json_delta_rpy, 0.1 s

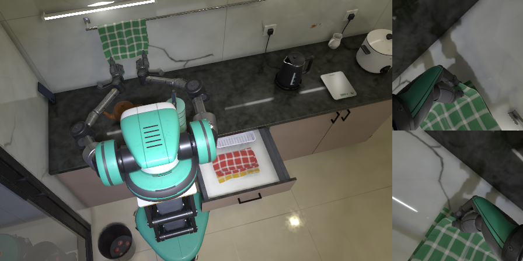R 738 -47 1196, 93 -9 35, 34 -3 -94, 0, tips 15 39 125, 22 50 125, 7 53 126, -10 40 63, -21 40 57. L 739 142 1190, 91 0 41, -41 -1 91, 0, tips 16 -38 125, 24 -51 126, 7 -50 127, -10 -40 66, -21 -39 59. Base. Camera -633 -13 2518, 50 -13 -85, -25 -97 -1

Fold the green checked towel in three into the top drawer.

{"right": {"ring": {"ring_x": 0.1, "ring_y": -0.3, "ring_z": -1.0}, "little": {"little_x": 0.7, "little_y": 1.0, "little_z": -1.4}}, "left": {"thumb": {"thumb_x": 0.9, "thumb_y": -7.0, "thumb_z": -4.4}, "index": {"index_x": -1.2, "index_y": 3.6, "index_z": -1.4}, "middle": {"middle_x": -0.7, "middle_y": 3.6, "middle_z": -2.4}, "little": {"little_x": 0.9, "little_y": -0.3, "little_z": -0.5}}}
